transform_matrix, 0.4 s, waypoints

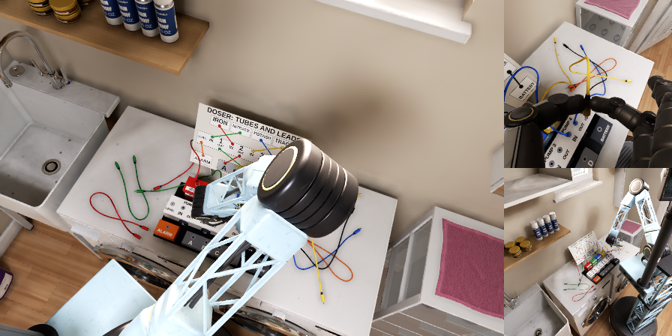R 569 9 287, 52 -49 -70, -68 -74 1, 3, tips 0 -15 159, 30 95 176, 0 12 161, -30 101 174. Base. Camera 169 -161 1401, 39 28 -88, 64 -76 5
matrix: 0.519 -0.677 0.522 0.569 -0.469 -0.736 -0.488 0.009 0.714 0.008 -0.700 0.287; gripper: 0.003; thumb: 0.000 -0.015 0.159; index: 0.030 0.095 0.176; middle: 0.000 0.012 0.161; ring: -0.030 0.101 0.174
base: 0.000 0.000 0.000

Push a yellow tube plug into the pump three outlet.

matrix: 0.269 -0.529 0.805 0.545 -0.155 -0.848 -0.506 0.092 0.950 0.011 -0.311 0.198; gripper: 0.000; thumb: 0.000 0.001 0.148; index: 0.030 0.096 0.176; middle: 0.000 -0.013 0.144; ring: -0.030 0.108 0.170
